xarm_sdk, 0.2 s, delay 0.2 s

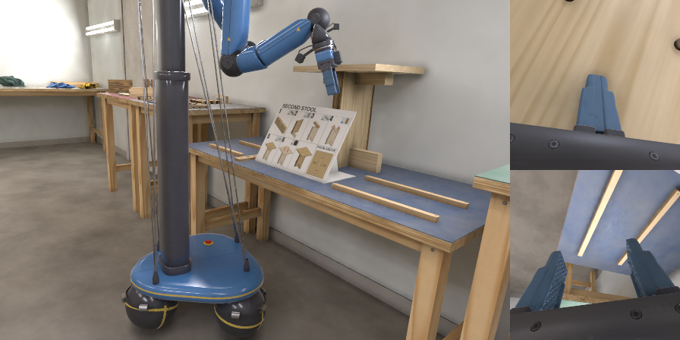R 291 -460 1047, 20 -24 -95, 72 69 -3, 67. L 626 -44 1155, 33 -60 -73, -89 -46 -2, 0. Base. Camera -464 -1422 1089, 44 86 -26, 90 -44 4
right.set_servo_cartesian([291.2, -460.0, 1047.0, -178.4, 18.1, 134.1])
right.set_gripper_position(609)
left.set_servo_cartesian([626.1, -44.3, 1154.5, -178.4, -42.9, -63.7])
left.set_gripper_position(0)
base.move(0.0, 0.0, 0.0)

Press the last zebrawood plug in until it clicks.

right.set_servo_cartesian([295.1, -461.3, 1045.7, -178.3, 17.9, 134.1])
left.set_servo_cartesian([628.4, -47.4, 1152.3, -179.4, -42.0, -63.1])
left.set_gripper_position(4)
base.move(-0.1, -0.1, 0.0)
